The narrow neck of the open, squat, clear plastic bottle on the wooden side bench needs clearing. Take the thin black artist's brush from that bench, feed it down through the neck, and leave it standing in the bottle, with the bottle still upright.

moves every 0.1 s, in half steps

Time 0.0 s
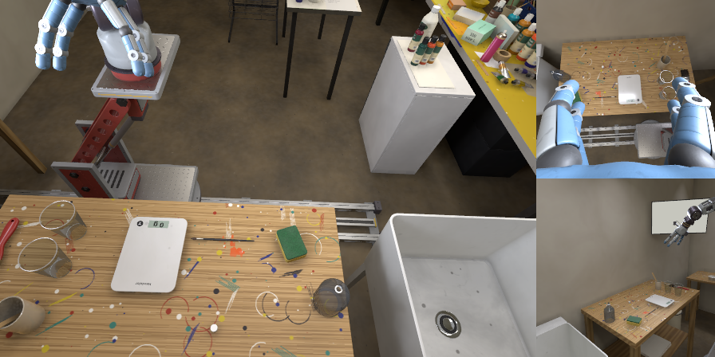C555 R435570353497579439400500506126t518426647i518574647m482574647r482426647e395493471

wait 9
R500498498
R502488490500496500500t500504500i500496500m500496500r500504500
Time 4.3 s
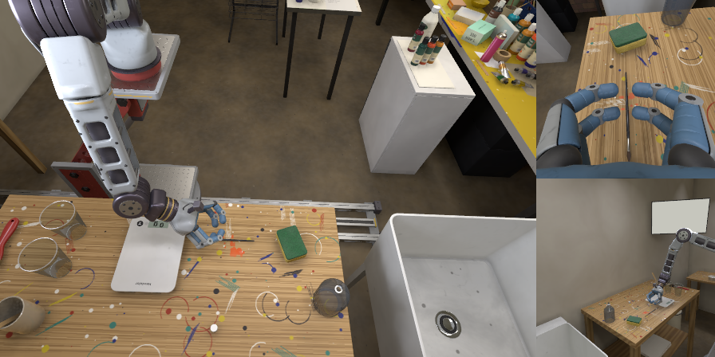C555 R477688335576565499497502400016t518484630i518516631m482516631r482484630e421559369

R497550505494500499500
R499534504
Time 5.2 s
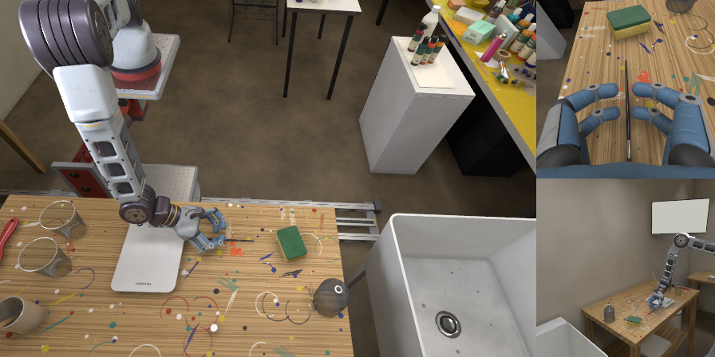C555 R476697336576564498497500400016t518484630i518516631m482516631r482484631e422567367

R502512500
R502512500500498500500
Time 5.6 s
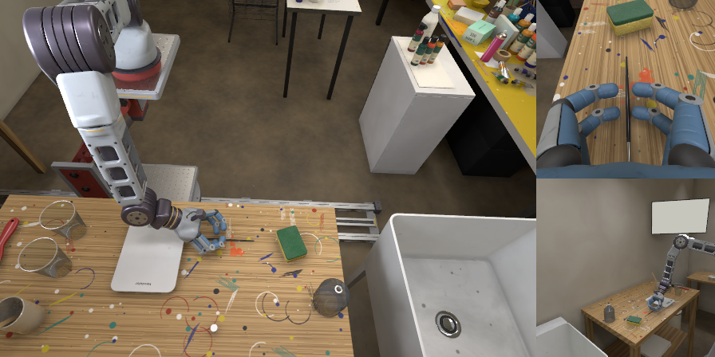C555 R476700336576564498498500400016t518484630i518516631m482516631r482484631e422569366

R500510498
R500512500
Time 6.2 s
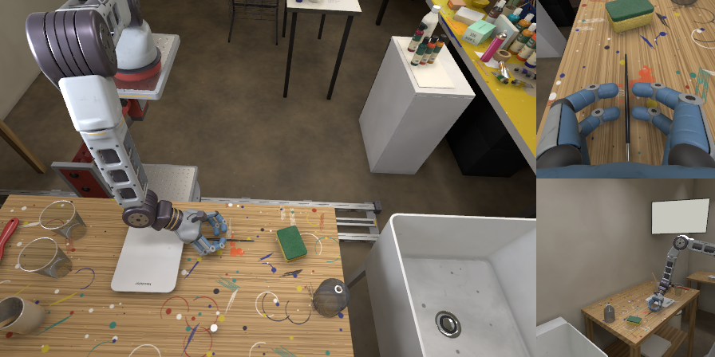C555 R477701336576565498498500400016t518484630i518516631m482516630r482484630e422571365

hold
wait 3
Rt500503500i500497500m500497500r500503500
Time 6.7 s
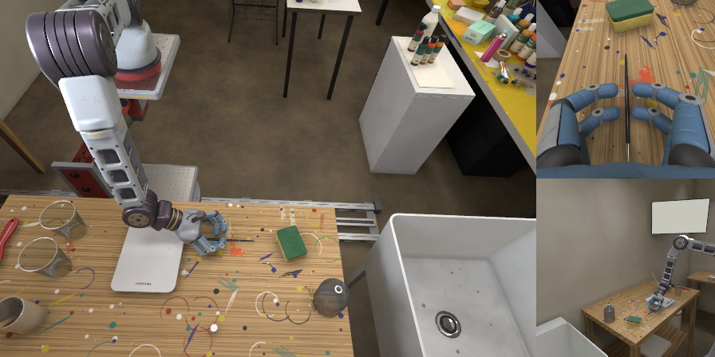C555 R477701336576565498498500400016t518484630i518516631m482516630r482484631e422571365

Rt500505500i500495500m500495500r500505500
R500502500i500495500
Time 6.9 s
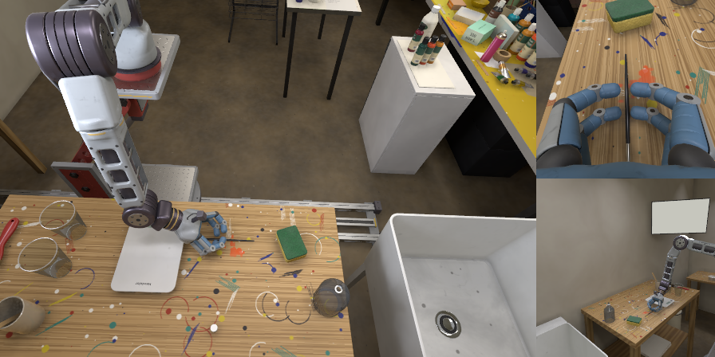C555 R477701336576565498498500400010t518487630i518513631m482513630r482487631e422571365

Rt500504500i500495500m500495500r500505500
Rt500503500i500495500m500495500r500505500
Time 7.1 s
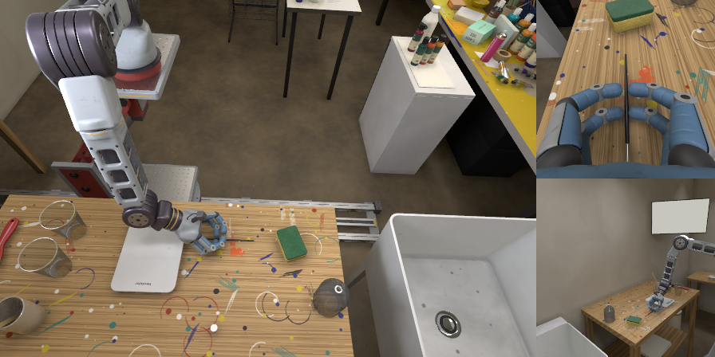C555 R477701336576565498498500400005t518490630i518510631m482511630r482489630e422571365

Rt500503500i500495500m500495500r500505500
Rt500503500i500495500m500495500r500505500
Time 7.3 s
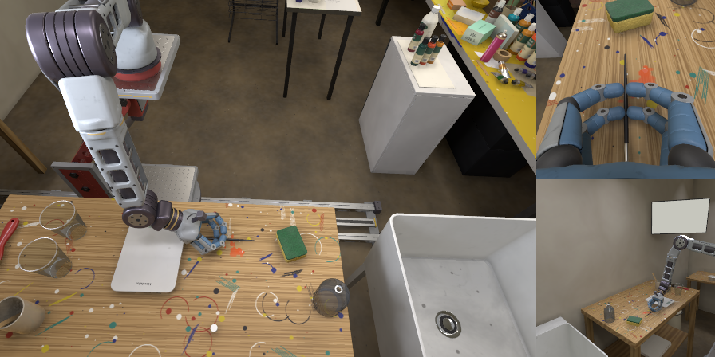C555 R476701336576565498498500400000t518491630i518508631m482509631r482491631e422571365

Rt500504500i500496500m500501500r500499500
Rt500504500m500501500r500499500
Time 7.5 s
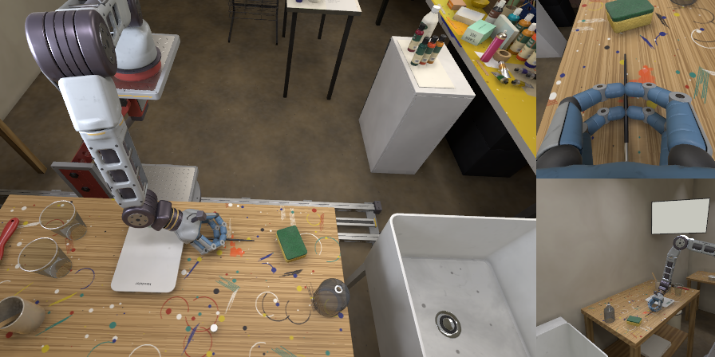C555 R476701336576565498498500400000t518493631i518506632m482509631r482491631e422571365

Rt500500499i500498498m500497498r500503498
Rt500500498i500496497m500496498r500505498
Rt500501498m500495498
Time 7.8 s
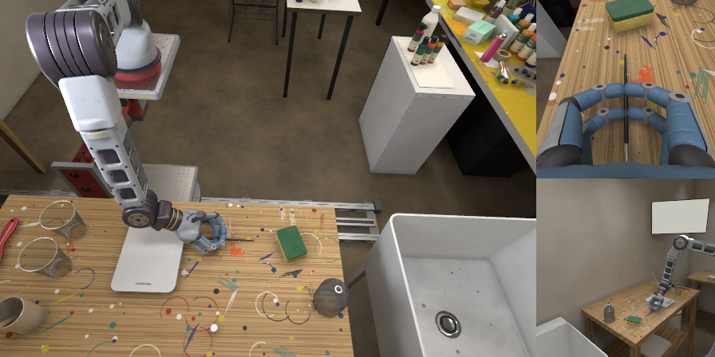C555 R476701336576565498498500400000t518493630i518505630m482509631r482491631e422571365

Ri500496498
hold
Rr500505498
hold
R500500500
R500496500m500495498
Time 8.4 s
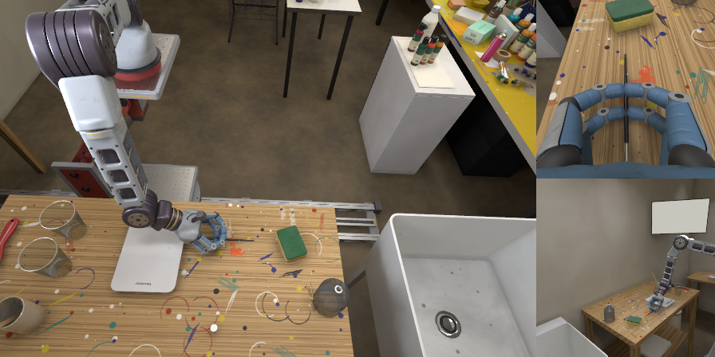C555 R476701336576565498498500400000t518493630i518505630m482509631r482491631e422571365

R500488500
R500480500
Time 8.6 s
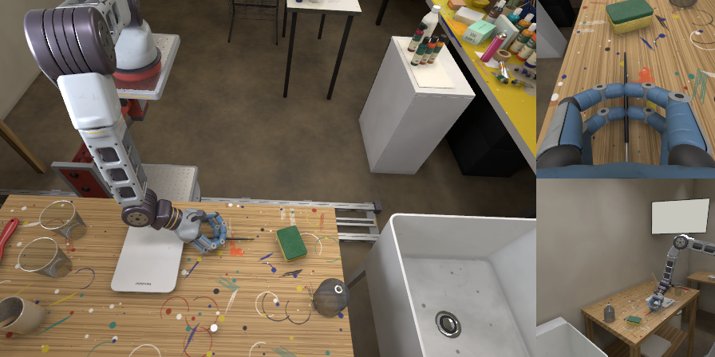C555 R476700336576565498498500400000t518493630i518505630m482509631r482491631e422570366

R500472500
R502466500t500501500i500497499
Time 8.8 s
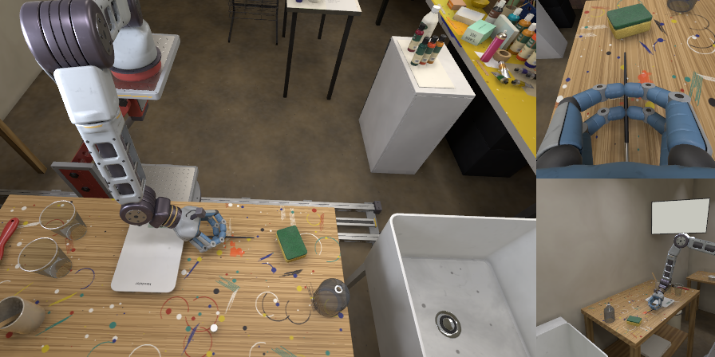C555 R476696336576565498498500400000t518493630i518505630m482509631r482491631e422567366

R502468500
R500474500t500501499
